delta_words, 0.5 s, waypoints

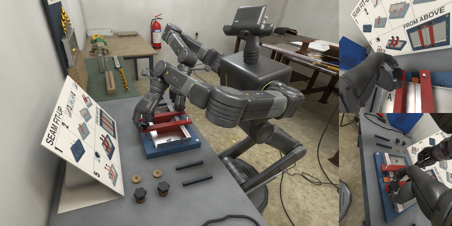R 63 455 760, 0 100 0, -36 1 -93, 46, tips 15 16 124, 23 77 126, 6 78 126, -10 40 66, -21 39 59. L -93 455 623, 0 100 0, 66 0 75, 46, tips 15 -16 124, 24 -77 125, 6 -77 125, -10 -40 66, -21 -39 60. Base. Camera 1353, 1 55 84, 100 -2 0

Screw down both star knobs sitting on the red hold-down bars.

R left 1 ccw 47 close 10t500505500i500495500m500494500r500500500l500500500 L right 0 ccw 48 close 9t500495500i500505500m500505500r500500500l500500500
